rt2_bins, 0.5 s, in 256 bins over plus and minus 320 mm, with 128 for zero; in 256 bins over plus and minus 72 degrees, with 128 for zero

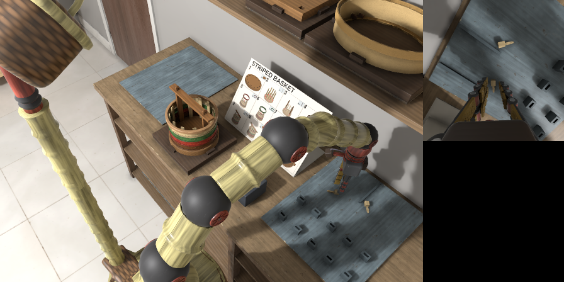R 723 -145 66, -1 1 -100, -86 -51 1, 28. Base. Camera -114 -358 1223, 44 47 -77, 71 -71 -3

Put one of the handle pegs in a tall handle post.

0 129 126 124 128 128 127 201 128 128 128
